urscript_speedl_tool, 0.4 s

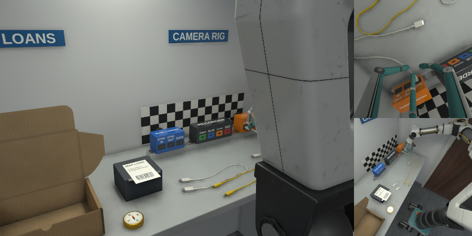R 339 400 1048, -15 98 15, -86 -21 46, 26, tips 0 -18 200, 22 14 200, -13 7 200. Base. Camera 481, 0 33 94, 100 -1 0

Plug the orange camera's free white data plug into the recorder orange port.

speedl(in_tool([0.061, -0.020, 0.002, 0.08, 0.14, -0.68]), a=5)
rq_move(217)
set_thumb([0.000, 0.000, 0.000])
set_index([0.000, 0.000, 0.000])
set_middle([0.000, 0.000, 0.000])
set_base([0.000, 0.000, 0.000])
